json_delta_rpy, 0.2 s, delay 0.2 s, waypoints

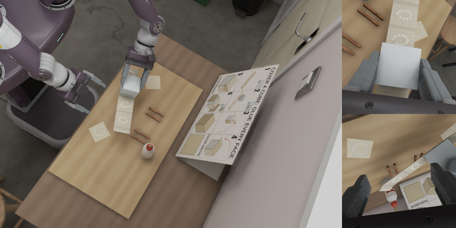R 375 -57 170, 50 24 -83, -2 96 26, 94. L 453 70 153, 11 -68 -73, -89 -39 23, 59. Base. Camera 661 -338 1136, -3 36 -93, 86 48 16

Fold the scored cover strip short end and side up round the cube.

{"right": {"position": {"x": -3.4, "y": 13.7, "z": 0.1}, "rotation": {"roll": -1.6, "pitch": -7.8, "yaw": 16.3}}, "left": {"position": {"x": 23.5, "y": -29.1, "z": 15.0}, "rotation": {"roll": -2.5, "pitch": 12.1, "yaw": 6.0}, "grip": 0.62}, "base": {"forward": 0.7, "left": -0.2, "turn_left": 0.1}}
